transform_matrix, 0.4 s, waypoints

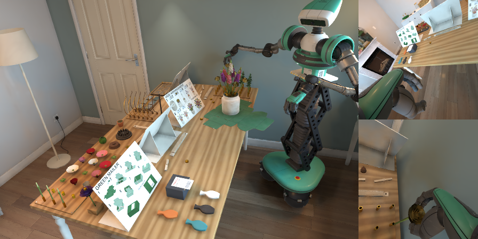R 226 -860 245, 0 0 -100, 24 -97 0, 39, tips 16 19 124, 24 72 125, 6 73 125, -10 40 58, -21 40 53. L 418 319 325, 0 0 -100, -100 0 0, 28, tips 15 -25 124, 24 -68 126, 6 -69 125, -10 -40 66, -21 -39 60. Base. Camera 1466 1471 1152, -24 -83 -50, -94 32 -9
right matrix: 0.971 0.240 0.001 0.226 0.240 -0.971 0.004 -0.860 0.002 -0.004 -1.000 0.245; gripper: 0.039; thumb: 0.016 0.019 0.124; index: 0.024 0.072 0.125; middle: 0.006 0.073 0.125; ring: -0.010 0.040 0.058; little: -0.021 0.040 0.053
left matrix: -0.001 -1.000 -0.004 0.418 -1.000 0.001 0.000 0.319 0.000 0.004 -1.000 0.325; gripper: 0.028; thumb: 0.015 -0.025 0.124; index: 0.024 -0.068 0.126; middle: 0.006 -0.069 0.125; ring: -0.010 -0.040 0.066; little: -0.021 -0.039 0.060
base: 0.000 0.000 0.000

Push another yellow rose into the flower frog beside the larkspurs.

right matrix: 0.971 0.240 0.000 0.226 0.240 -0.971 0.007 -0.860 0.002 -0.006 -1.000 0.248; gripper: 0.024; thumb: 0.016 0.037 0.120; index: 0.023 0.063 0.123; middle: 0.005 0.063 0.122; ring: -0.010 0.041 0.057; little: -0.021 0.040 0.052
left matrix: -0.003 -1.000 -0.004 0.418 -1.000 0.003 0.001 0.319 -0.001 0.004 -1.000 0.325; ring: -0.010 -0.041 0.066
